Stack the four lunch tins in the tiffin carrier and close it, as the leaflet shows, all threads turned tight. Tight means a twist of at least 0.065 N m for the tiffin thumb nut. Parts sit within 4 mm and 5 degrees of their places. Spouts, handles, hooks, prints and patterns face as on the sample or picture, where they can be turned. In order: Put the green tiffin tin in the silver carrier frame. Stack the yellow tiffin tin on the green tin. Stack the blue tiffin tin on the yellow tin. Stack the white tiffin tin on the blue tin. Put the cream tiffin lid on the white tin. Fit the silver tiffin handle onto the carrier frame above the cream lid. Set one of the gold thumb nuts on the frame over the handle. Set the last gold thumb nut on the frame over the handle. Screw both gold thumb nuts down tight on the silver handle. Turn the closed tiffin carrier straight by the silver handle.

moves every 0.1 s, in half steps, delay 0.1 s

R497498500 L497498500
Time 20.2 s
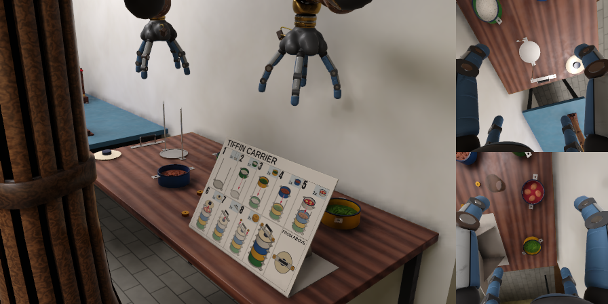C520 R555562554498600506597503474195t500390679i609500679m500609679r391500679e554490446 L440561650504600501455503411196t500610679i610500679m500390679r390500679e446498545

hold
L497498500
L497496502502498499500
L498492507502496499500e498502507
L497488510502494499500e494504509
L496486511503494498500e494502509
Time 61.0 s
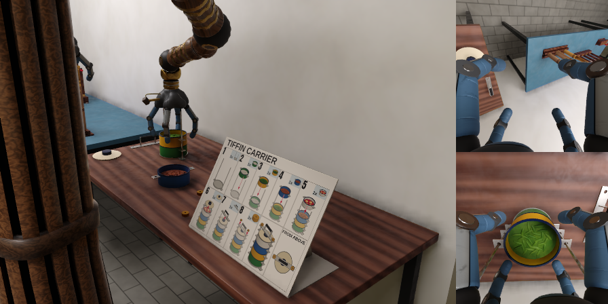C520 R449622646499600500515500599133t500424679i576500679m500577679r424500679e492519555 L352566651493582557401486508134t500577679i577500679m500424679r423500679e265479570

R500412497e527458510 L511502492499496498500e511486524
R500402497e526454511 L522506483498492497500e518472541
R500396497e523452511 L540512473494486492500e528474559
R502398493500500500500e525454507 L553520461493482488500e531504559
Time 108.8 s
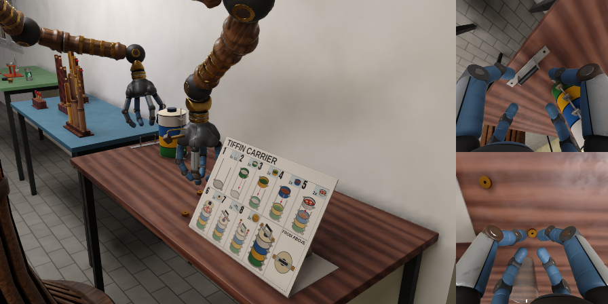C520 R481630553500600500514500599035t500473679i527500679m500527679r473500679e511497474 L417620677514597478583500555091t500555679i555500678m500445678r445500678e310528661

hold
hold
L499500498
hold
L499498498
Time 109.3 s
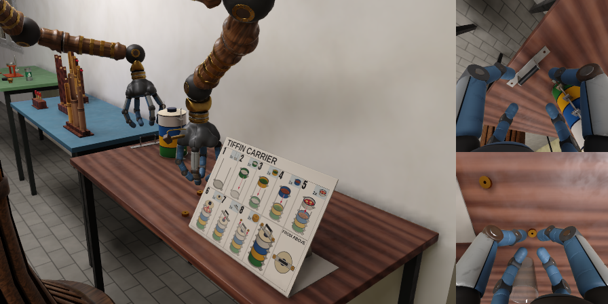C520 R481630553500600500514500599035t500473679i527500679m500527679r473500679e511497474 L417620677514597478583500555091t500555679i555500678m500445678r445500678e310528661

hold
L499498498
hold
R497500500 L499500498
R498506501 L499508498
R498516501 L500518500
R498528501 L500534500
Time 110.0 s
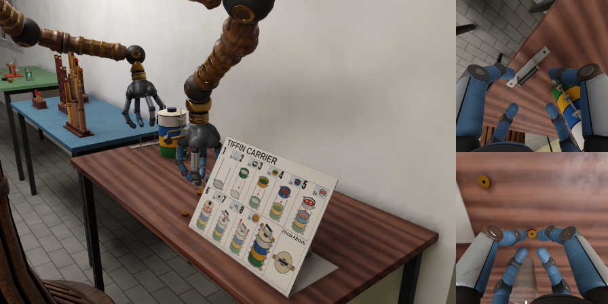C520 R481632553500600500514500599035t500473679i527500679m500527679r473500679e511498475 L417623677514597478583500555091t500555679i555500678m500445678r445500678e311529660

R498536501e489544499 L500546500
R499536498e481558487 L499546498
R499532498e484548490 L497538497
R499524498 L497526500
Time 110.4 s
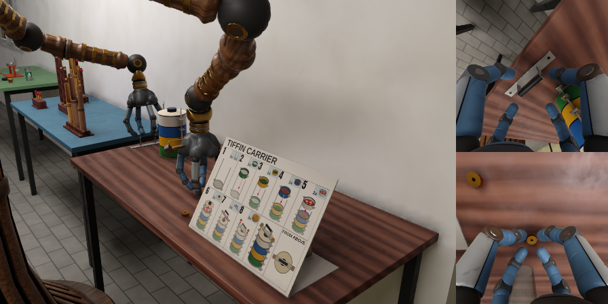C520 R481640553499600500514500599035t500473679i527500679m500527679r473500679e508508473 L418632677514597478583501555091t500555679i555500678m500445678r445500678e314533657

R497516500 L497518500
R497508500 L497510500
hold
hold
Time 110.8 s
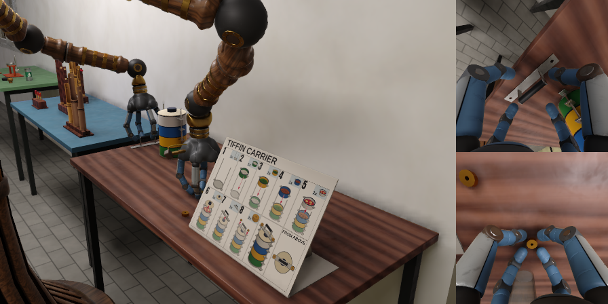C520 R481642553500600500514500599034t500473679i527500679m500527679r473500679e507510473 L418635677514597478583500555091t500555679i555500678m500445678r445500678e315534657

Rr499500500
Rt500502500i497500500m500498500r502500500 Lt500498500i498500500m500502500r502500500
Rt500504500i495500500m500495500r504500500 Lt500492500i492500500m500507500r508500500
Rt500504500 Lt500489500i489500500m500511500r511500500
Rt500504500i495500500m500495500r505500500 Lt500489500i489500500m500511500r511500500
Rt500504500i495500500m500495500r504500500 Lt500489500i489500500m500511500r511500500
